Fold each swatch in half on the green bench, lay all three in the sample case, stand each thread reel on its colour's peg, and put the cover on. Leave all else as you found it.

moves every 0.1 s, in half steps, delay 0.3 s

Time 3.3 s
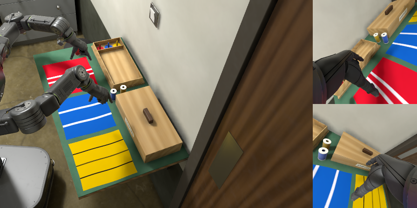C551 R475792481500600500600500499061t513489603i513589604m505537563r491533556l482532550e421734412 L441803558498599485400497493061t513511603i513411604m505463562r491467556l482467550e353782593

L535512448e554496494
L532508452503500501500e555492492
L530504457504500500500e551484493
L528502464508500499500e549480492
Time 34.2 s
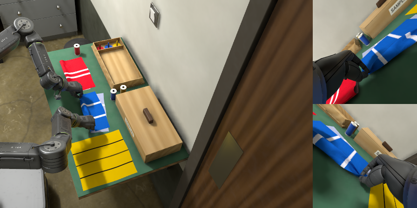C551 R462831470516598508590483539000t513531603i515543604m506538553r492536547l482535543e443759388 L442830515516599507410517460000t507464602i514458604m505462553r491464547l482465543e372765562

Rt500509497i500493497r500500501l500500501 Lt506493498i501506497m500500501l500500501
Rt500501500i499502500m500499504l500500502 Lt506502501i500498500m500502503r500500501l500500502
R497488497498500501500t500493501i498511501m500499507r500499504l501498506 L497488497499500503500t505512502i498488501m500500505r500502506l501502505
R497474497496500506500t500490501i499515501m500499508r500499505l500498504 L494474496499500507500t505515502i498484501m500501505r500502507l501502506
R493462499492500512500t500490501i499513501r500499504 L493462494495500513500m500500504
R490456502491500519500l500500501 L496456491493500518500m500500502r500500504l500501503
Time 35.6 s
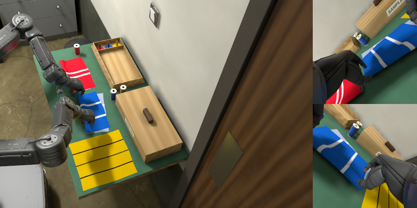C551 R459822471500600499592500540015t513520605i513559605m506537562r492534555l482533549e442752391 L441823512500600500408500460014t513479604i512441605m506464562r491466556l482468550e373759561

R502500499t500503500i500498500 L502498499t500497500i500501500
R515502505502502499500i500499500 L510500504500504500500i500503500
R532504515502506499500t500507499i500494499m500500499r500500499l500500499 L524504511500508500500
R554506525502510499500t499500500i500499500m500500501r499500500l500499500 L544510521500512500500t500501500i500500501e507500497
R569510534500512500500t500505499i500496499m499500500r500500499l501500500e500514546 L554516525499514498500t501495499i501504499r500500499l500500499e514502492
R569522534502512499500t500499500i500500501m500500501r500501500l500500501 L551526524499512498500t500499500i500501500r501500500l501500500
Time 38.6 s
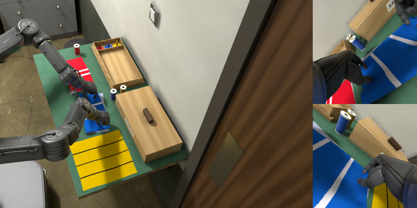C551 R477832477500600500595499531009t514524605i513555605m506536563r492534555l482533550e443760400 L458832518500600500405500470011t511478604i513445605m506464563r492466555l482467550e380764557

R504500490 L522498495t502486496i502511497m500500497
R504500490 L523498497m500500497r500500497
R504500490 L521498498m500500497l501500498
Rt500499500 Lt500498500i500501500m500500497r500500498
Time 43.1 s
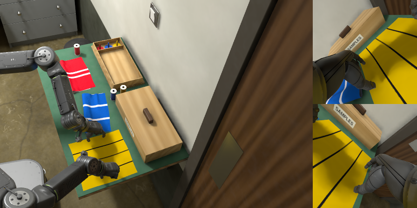C551 R491828407500600500592500540040t513503605i513575605m506537563r492534555l482533550e426759342 L471828453500600500408500460039t513496605i513426606m505464563r492466555l482467550e414756505

hold
R499502503 L498502501
R499512503499500498500 L499512503
R498520505 L499520503
R497522503 L497524503
R499516503 L497524503
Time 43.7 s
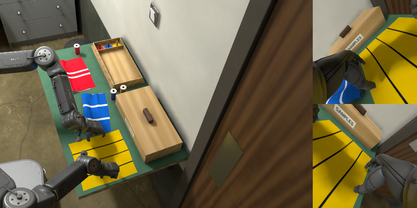C551 R491828408500600500591500540040t513503605i513575605m506537563r492534555l482533550e426759342 L471828453500600500408500460039t513496605i513426606m505464563r492466555l482467550e414756505

R498514501 L497520503
R498510501 L498516501
L498510501
Lt500497500i500501500
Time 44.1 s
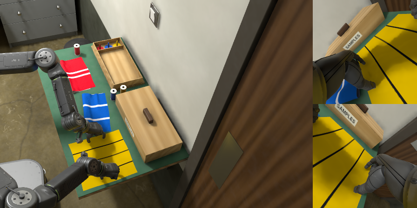C551 R491831408500600500591500540040t513503605i513575605m506537563r492534555l482533550e426760343 L471831453500600500408500460039t513496605i513426606m505464563r492466555l482467550e414758505

Lt500491500i500507500m500500498r500500499l501500499
Rt499500500 L498506501t501486500i501513500m500500497r500500497l501500498
hold
Lt501488500i501511500m500500497l501500498
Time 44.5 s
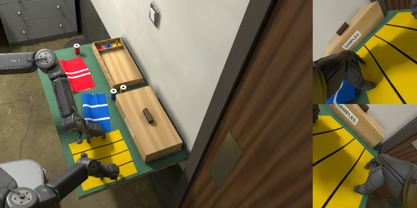C551 R491832408500600500591500540039t513504605i513575605m506537563r492534555l482533550e427761343 L471833454500600500408500460039t512496604i513425606m505464563r492466555l482467550e414759505

Rt499501500 Lt501493500i501506500m500500497r500500498l500500498
Lt500495500i500504500r500500498
Lt500496500i500502500m500500497r500500498l500500498
Rt499501499 Lt500498500i500501500m500500499r499499499l500499499
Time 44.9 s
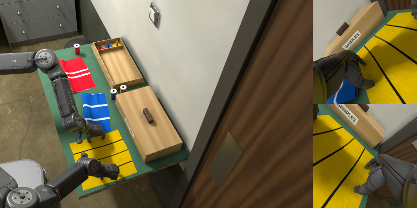C551 R491833408500600500592500540040t513503605i513575605m506537563r492534555l482533550e427761343 L471832453500600500408500460033t512492605i513430606m505463558r492466552l483467547e414759505

R498502501 Li500500499m500500501
R498504501 Lt501499500m500500502r500500501l500500501
R498506501t500501500 Lm500500503r500501502l500501502
Lt501498500i500501500r500501503
Lm500500502l500500502
hold
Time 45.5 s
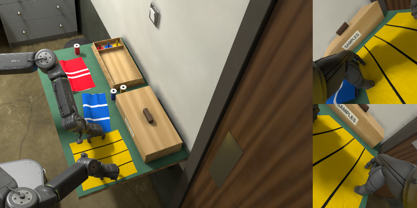C551 R491833408501600500592500540039t512504604i512575605m506537563r492534555l482533550e427761343 L471833453500600500408500460033t512492605i513429605m505463558r492465551l482466546e414759505

Rt500502501 Lm500500501r500500501
Lm500500501
Lr500500501
Lm500500501
Rt500505500i500495500 Lt500495500i500504501
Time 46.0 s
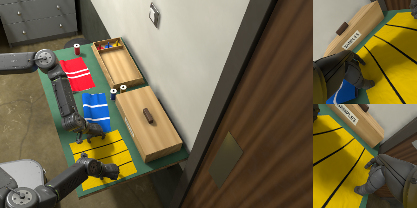C551 R491833408500600500592500540039t512504604i512575605m506537563r492534555l482533550e427761343 L471833453500600500408500460033t512492605i513429605m505464560r492466554l482467548e414760505

Rt500504500 Lt501488499i501511500m500500499r500500499
R498504501 Lt502480497i502519498m500500497r500500498l501500498
Rt500505500i500494500 Lt502477496i502522496
Lt502479496i502522496m500500497r500500498
Lt501485496i502520495m500500497r500500498l500500498
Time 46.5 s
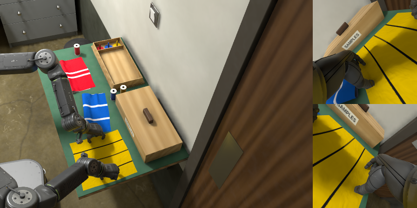C551 R491833408500600500592500540039t512504604i512574605m506537563r492534555l482533550e427761343 L471833454500600500408500460026t513487604i513432605m505463560r492466553l482467548e414759505

R497504499t501501500i501494500 Lt501490498i502516496r500500498
Lt500492498i501511497m500500497r500500498l500500498
Ri501494500 L496502502t500492498i501509497r500500498
L496504502t500491497i501510497m500500498r500499498l500499498
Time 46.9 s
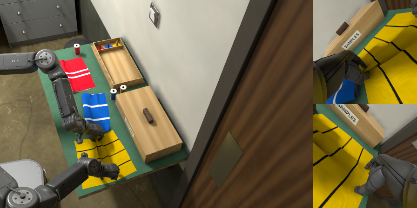C551 R491833408500600500591500540038t512503604i512572605m506537563r492534555l482533550e427761343 L472833454500600500408500460000t515466600i515453602m505463556r492466551l482466546e414760505

Ri500494500 Lt500490497i501511496m500499498r500499498
L496506502i501512496
R498506501i500494500 Lt501489496i502513495r500499499l500499499
L497506503
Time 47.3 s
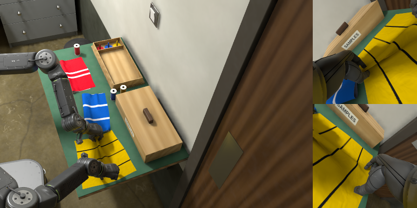C551 R492833408500600500591500540038t513503604i512570605m506537563r492534555l482533550e427761343 L471833453501600500408500460000t514465601i514453603m505463554r492466549l482466544e414760505

Lt501488495i503514494
Rt500508501i501494500m500500499l500500499 Lr500499499
Rt501516500i502486499m500500497r500500498l500500498
Rt502525498i503479496l501500498
R497506499t502525497i502479496m500500497r500500497l501500498
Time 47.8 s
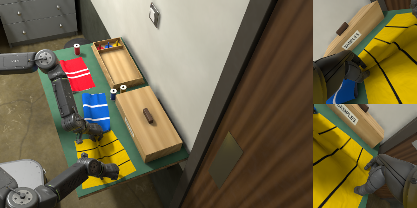C551 R492833408501600500591499540038t512503604i512569605m506537563r492534555l482533550e427761343 L471833454501600500408501460000t515465602i515453603m505462553r492465548l482465543e414760505

Rt502526496i501485496m500500497l501500498 L499506498
Rt502524495i501490497r500500498
R503504501t502520495i501492498m500500497r500500498l500500498
Ri501494499r500500498l500500498
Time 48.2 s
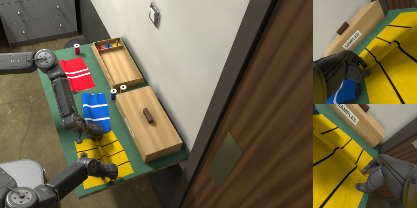C551 R491833408500600500591500540012t512517604i514547601m506537559r492534553l483533548e427761343 L471833454501600500409501460000t516465602i517453603m505462553r492464547l482465543e414760505

Rt501510498i501494499m500500497r500500498
Rt501511497i501493498r500500498l500500498
Rt501512496i501491497m500500498r500500498
Rt501513496m500501498r500501498l500501498 Lt499489496i499513495
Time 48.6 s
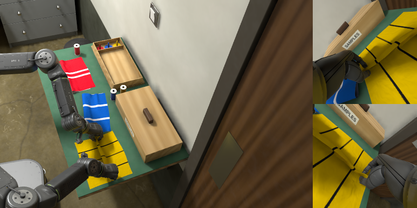C551 R491833408500600500591500540000t513530602i515542601m506537556r492533550l482533546e427761344 L471833454500600500409500460000t516465602i517453603m505462553r492464547l482465543e414760505

R498494501t501511496i501492497 L498498496t499490497i499511496
R497486499t501511497i501492498 L499490498t499492497i499510496
R497478499r499501499l500501499 L498480501t500491497i501511496
R496470502i501493498 L497472503i501510496
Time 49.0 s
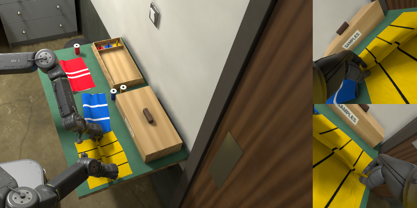C551 R492833408500600500592500540000t513530603i515542602m506537553r492534548l482534543e427761343 L471833454500600500408500460000t514465602i515453604m505462553r492464547l482465543e414760505

R496468502i501492497 L496470502t501492497
R496472502r500501500 L496472502
R498480501 L498480501i502510497
hold
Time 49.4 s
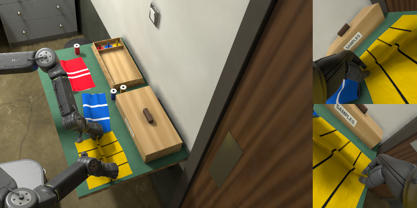C551 R491829408500600500592500540000t513529603i514542603m506538553r491535547l482535543e426759342 L471829454500600500408500460000t514465603i514453604m505463552r492464547l482465543e414758506

Lt500492497
hold
Lt500491497
hold
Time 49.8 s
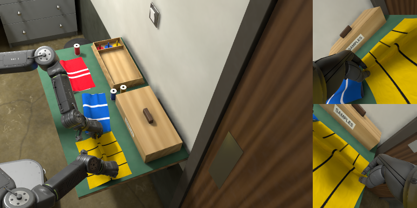C551 R492826408500600500592500540000t513529604i514541603m506538553r492536547l482535543e426758342 L472827454500600500408500460000t514466603i514454604m505463553r492464547l482465543e414756506

R499490503 L498490501
R502468504501500497500 L503466503i501510496
R507436506 L507436506501500497500e493456499
R512404508502500495500 L512404508502500495500e488428492
R523384512502500495500 L520384511504500494500e483422492
R534380518503500492500 L533378516503500492500e481426491
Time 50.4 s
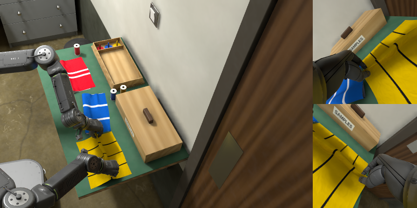C551 R492822408501600500591499540000t513529604i514541603m506538553r492536547l482535543e425757342 L472822454500600500408500460000t514466603i514454604m505463553r492464547l482465543e413753507

R550390526503500492500 L550390525503498492500e481438486
R569412536504500490500 L569412534502498490500e490464482
R583438541504500490500 L583438541504500490500e501496482
R590466544504500490500 L591464546506500489500e512534488
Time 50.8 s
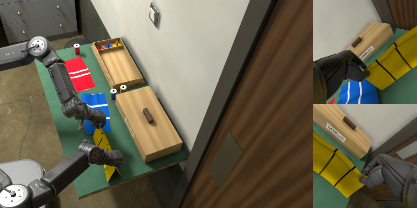C551 R497805410504600502591495540000t513529604i514541603m506538553r492536547l482535543e425752342 L477805456504600502409504460000t514466603i514454604m505463552r492464547l482465543e411743506

R580496540504500490500 L581496542504500490500e520558491
R552534526 L551534528503500492500e522572500
R515564509503500492500 L516564513504500494500e516568506
R482578493 L482578494502500495500e511554511
